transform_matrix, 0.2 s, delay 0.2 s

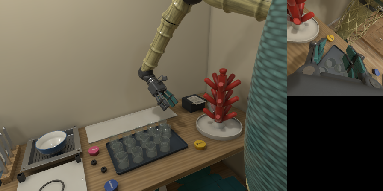R 664 -239 197, -79 4 -61, -6 99 15, 62. Camera 72 430 673, 70 -58 -42, -67 -74 -9
matrix: -0.612 -0.064 -0.788 0.664 -0.160 0.986 0.045 -0.239 0.774 0.154 -0.614 0.197; gripper: 0.062

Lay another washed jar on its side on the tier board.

matrix: -0.704 0.166 -0.690 0.630 0.080 0.985 0.156 -0.153 0.705 0.054 -0.707 0.174
